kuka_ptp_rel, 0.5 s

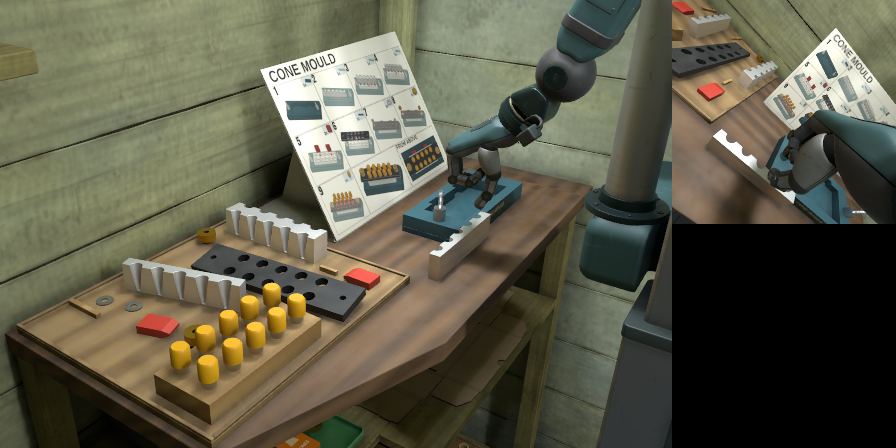R joints -87 16 141 -14 -3, 68 417 102, 3 0 -100, 1 100 0, 0, tips 14 29 123, 19 33 76, 6 34 76. Torso joints 624. Base. Camera -812 44 515, 73 52 -44, 58 -82 1

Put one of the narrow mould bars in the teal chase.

GRIP(14.9)
SET_thumb({thumb_x 1.2, thumb_y -4.0, thumb_z 1.1})
SET_index({index_x -4.0, index_y 34.0, index_z 49.2})
SET_middle({middle_x 0.8, middle_y 8.6, middle_z -0.3})
